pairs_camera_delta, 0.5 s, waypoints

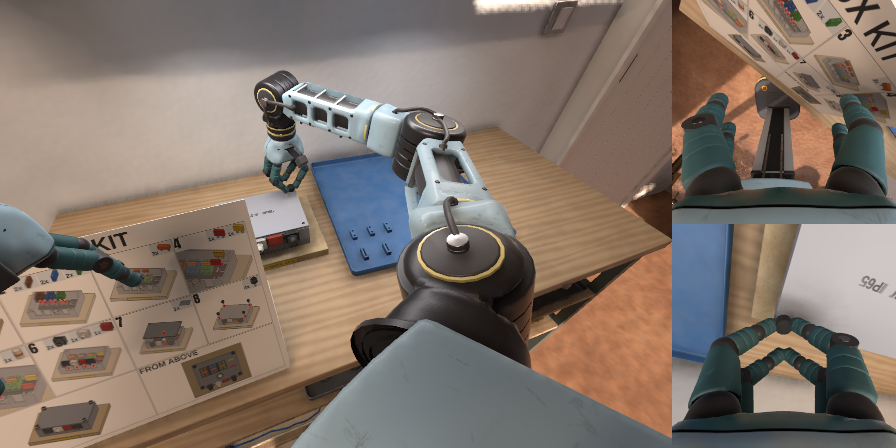R -121 -104 733, -5 66 75, -80 42 -42, 11, tips 18 -14 130, 19 13 131, -19 5 127, -19 -5 128. L -279 93 299, 0 71 71, 51 -61 61, 112, tips 19 66 131, 19 -66 131, -19 -66 131, -19 66 131. Base. Head -59 45. Camera 544, 0 -70 -71

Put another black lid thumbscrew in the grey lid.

R: position x=+15 y=-1 z=+4 rotation rx=+0.1 ry=+35.3 rz=+35.9 grip=-11 thumb thumb_x=+0 thumb_y=+3 thumb_z=-1 index index_x=+0 index_y=-5 index_z=-2 middle middle_x=+0 middle_y=-3 middle_z=-1 ring ring_x=+0 ring_y=+3 ring_z=-1 | L: position x=+0 y=+0 z=+0 | base forward=+0 left=+0 turn_left=+0.0
